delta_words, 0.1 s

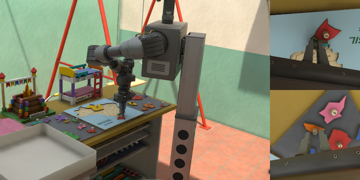R -13 743 2252, 0 100 0, 93 0 36, 21. L -32 748 1838, 0 100 -1, -83 0 -56, 10. Base. Camera 798, 2 31 95, 100 -7 0

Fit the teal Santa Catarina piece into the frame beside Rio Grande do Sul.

R down 1 tipaway 0 L down 2 near 1 close 10 B500500500
